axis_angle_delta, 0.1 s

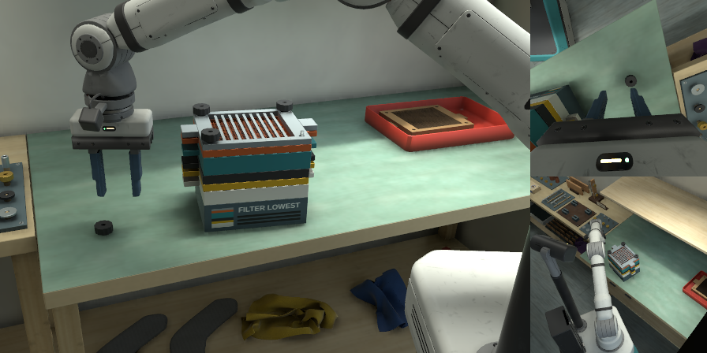R 251 650 882, 0 -1 -100, -6 100 -1, 42. Camera -539 426 1302, 90 0 -45, 1 -100 3

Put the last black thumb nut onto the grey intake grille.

position: -0.2 1.4 -1.6; rotation: 0.05 0.01 1.00 9.5
